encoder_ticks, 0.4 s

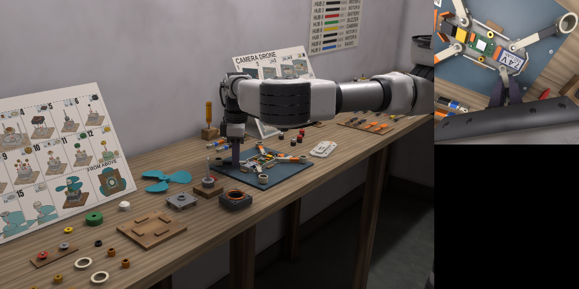R joints -68 92 97 108 91 82 101, 703 122 26, 0 0 -100, -64 77 0, 11. Torso joints 611. Base. Camera -33 947 504, 65 -67 -36, -71 -70 0
1270,3090,3157,3277,3082,2986,3196,11,611,0,0,2048

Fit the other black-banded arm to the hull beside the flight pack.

1271,3089,3156,3273,3078,2988,3200,26,611,0,0,2048
